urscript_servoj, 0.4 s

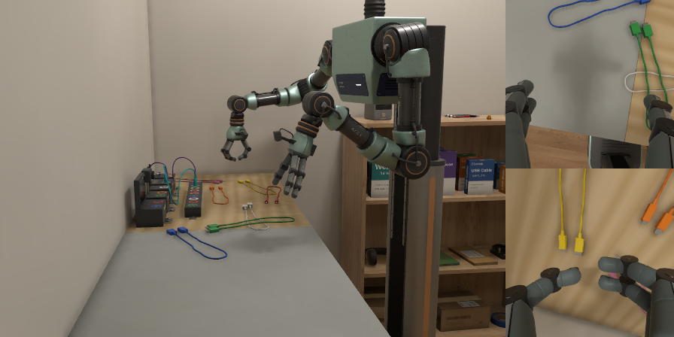R joints -9 64 97 60 -83 -13, 398 -533 899, 2 -6 -100, 94 34 0, 18, tips 0 -18 129, 12 17 130, -12 17 131. L joints -9 -1 136 -1 -102 89, 416 237 949, 41 0 -91, 0 -100 0, 126, tips 0 75 145, 12 -74 147, -12 -74 147. Torso joints 772. Base. Camera 785 1520 1228, -21 -96 -17, -98 22 -1
servoj([-0.1568, 1.1245, 1.6877, 1.0511, -1.4504, -0.2352]) # right
rq_move(219) # right
set_thumb([0.000, -0.018, 0.129]) # right
set_index([0.012, 0.017, 0.130]) # right
set_middle([-0.012, 0.017, 0.131]) # right
servoj([-0.1630, -0.0176, 2.3721, -0.0172, -1.7871, 1.5566]) # left
rq_move(0) # left
set_thumb([0.000, 0.075, 0.145]) # left
set_index([0.012, -0.074, 0.147]) # left
set_middle([-0.012, -0.074, 0.147]) # left
set_torso([0.772])
set_base([0.000, 0.000, 0.0000])

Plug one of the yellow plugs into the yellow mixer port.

servoj([-0.1697, 1.1381, 1.6893, 1.0633, -1.4356, -0.2318]) # right
set_thumb([0.000, -0.019, 0.129]) # right
set_index([0.012, 0.017, 0.131]) # right
servoj([-0.1682, -0.0289, 2.3805, -0.0270, -1.7882, 1.5481]) # left
set_base([0.027, 0.030, -0.1278])
